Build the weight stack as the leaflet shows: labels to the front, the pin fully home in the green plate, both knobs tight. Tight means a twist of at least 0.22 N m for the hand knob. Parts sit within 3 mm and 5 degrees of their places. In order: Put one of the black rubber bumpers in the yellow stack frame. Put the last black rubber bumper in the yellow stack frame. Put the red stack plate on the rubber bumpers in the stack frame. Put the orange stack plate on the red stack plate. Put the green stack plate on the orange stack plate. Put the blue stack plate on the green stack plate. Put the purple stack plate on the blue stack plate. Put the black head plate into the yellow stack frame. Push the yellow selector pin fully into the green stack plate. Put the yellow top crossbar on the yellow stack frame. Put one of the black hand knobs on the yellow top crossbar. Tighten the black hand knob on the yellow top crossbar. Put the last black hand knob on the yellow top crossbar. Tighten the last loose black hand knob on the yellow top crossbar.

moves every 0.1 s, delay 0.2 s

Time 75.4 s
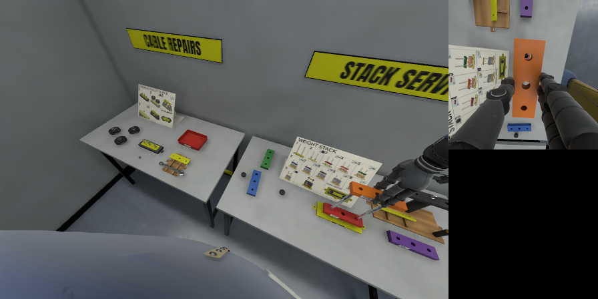C549 R660643321500600500458500409048t500470690i515541692m485541692e689519224

Rt500598443
Rt500599441
R499498500500500502500t500598443
R499503501501500503500t500599441
R499507501t500598443
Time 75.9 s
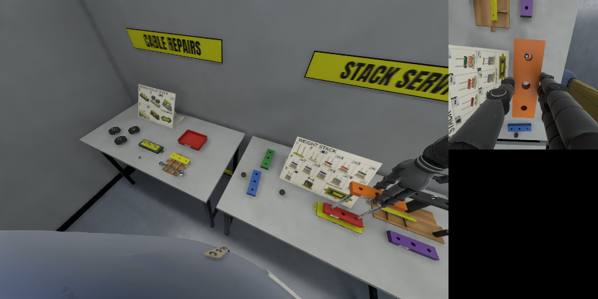C549 R660643321500600500458500409048t500470690i515541692m485541692e689519224

R498508500t500599441
R498506499t500598443
R498504499t500599441e502510499
R498500500t500598443
Rt500599441
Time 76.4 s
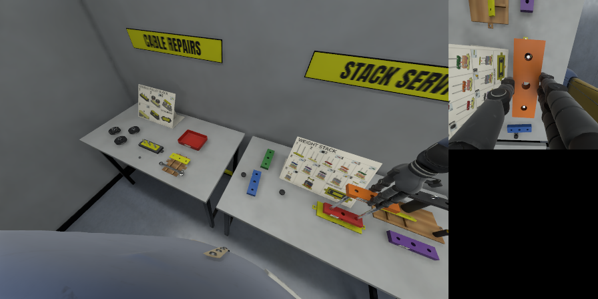C549 R660650321498600500458500409048t500470690i515541692m485541692e690522224

Rt500598443
Rt500599441
R498495499t500598443
R498501499t500599441
R499510500499500501500t500598443
R499521501497500501500t500599441
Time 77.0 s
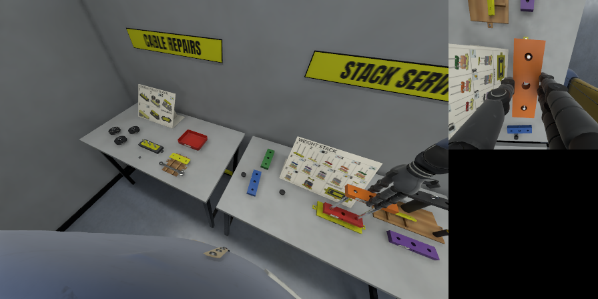C549 R660652321498600501458500409048t500470690i515541692m485541692e690524225

R499530501497500502500t500598443
R499537501497500502500t500599441e500516519
R499541500497500501500t500598443e499516522
R499542500t500599441e499520520
R499543499t500598443
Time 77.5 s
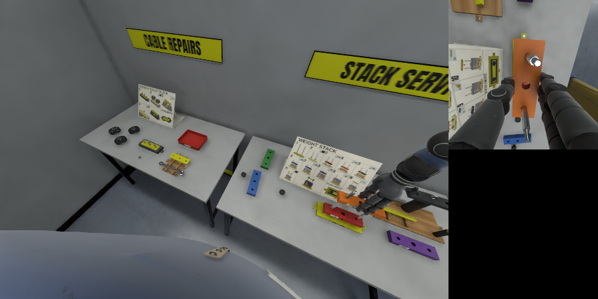C549 R660670322495600495458493409048t500470690i515541692m485541692e690531233

R498539499500500501500t500599441e501531509
R499533499t500598443e502538501
R499523499500500500500t500599441e502534497
R498514499t500598443e502523498
R498508499t500599441
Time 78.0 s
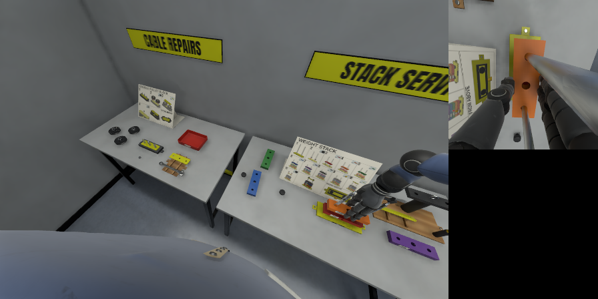C549 R661693322494600494458492409048t500470690i515541692m485541692e691545240

R498506499t500598443
R498500500t500599441
Rt500598442
Rt500599441
Rt500598442
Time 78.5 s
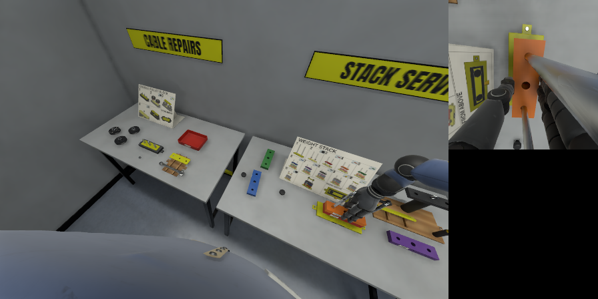C549 R661698322495600495458493409048t500470690i515541692m485541692e691552240

Rt500572474i500482499m500480499
Rt500549488i500491500m500489500
Rt500519498i500509499m500507499
Rt500470500i500528493m500524494
Rt500434489i500532490m500540487
Ri500533489m500535489
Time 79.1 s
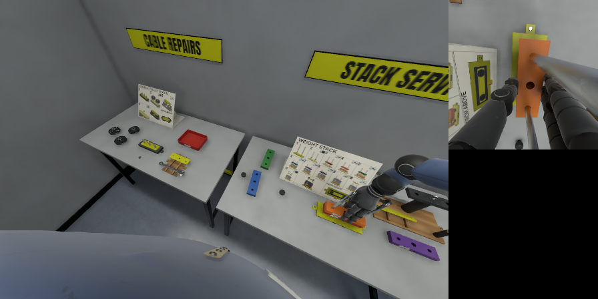C549 R661699323495600496458494409052t500478690i515552691m485552691e690552239

Rm500526490
Rt500481492i500511495m500512493
Rt500490496
R499498500t500499498i500500498m500500498
R498490499t500511500i500490499m500490499
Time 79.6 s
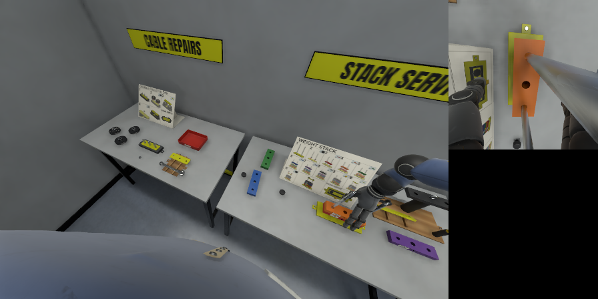C549 R661698322495600494458492409152t500410678i515588679m485588679e691552240

R498480499t500512500i500489500m500489500
R498468499t500512500i500489500m500489500
R498460500t500508500i500489500m500489500e501483492
R493454503500502500500t500506500i500489500m500489500e500481494
R486453506499505500500t500505500i500490500m500491500e499481499
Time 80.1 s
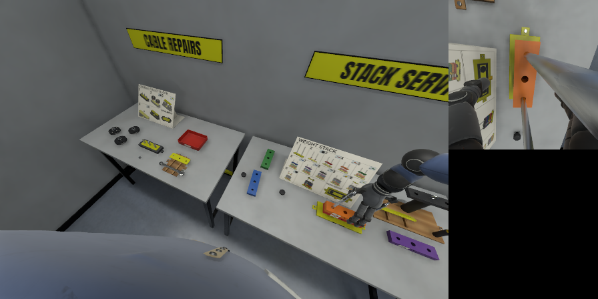C549 R660688322495600495458493409130t500423677i515576678m485576679e691549237

R475457511498508500500t500506500i500496500m500496500e498484508
R466464517498510501500t500507500i500497500m500497500e495487520
R460473522499512500500t500501500i500496500m500496500e493491528
R456480526499513500500i500499500m500499500e492494533
R454486527499512500500t500501500i500498500m500499500e490498538
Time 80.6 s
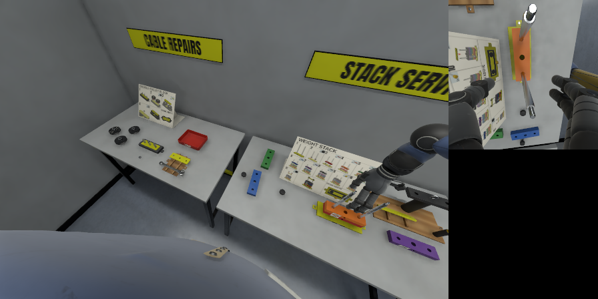C549 R649666328494600495446492416110t500432677i515565678m485565678e691538239

R454491527499512500500t500510500i500493500m500493500e488500540
R455495528499513500500t500502500i500499500m500499500e487502540
R455497529500513500500t500500499i500503500m500502500e486504539
R455499530500512500500e484505540
R456501530500512500500e482507540
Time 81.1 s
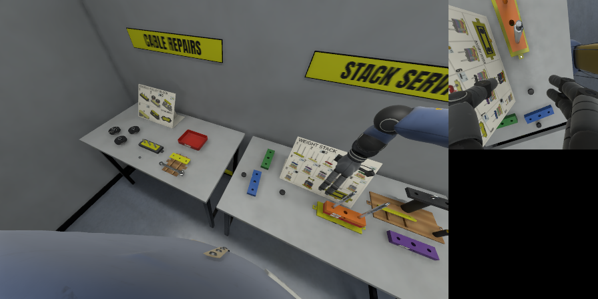C549 R624661343493600495427491432102t500436677i515561678m485561678e684536260

R457503531500512500500e480507541
R458505532500512500500
R458507534500513499500
R460509534501513499500
R461509535501513499500e474512537
